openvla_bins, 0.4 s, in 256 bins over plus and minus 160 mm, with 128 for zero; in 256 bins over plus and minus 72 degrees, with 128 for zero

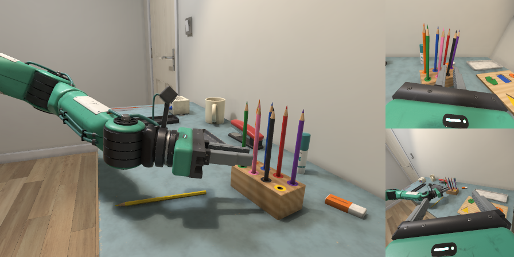R -46 -50 -22, 44 -5 89, 88 21 -42, 110. L 90 49 419, 99 11 4, 0 31 -95, 18. Camera 1050, 0 -95 -30

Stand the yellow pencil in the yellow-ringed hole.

128 128 128 128 128 128 255 57 110 120 126 122 137 45
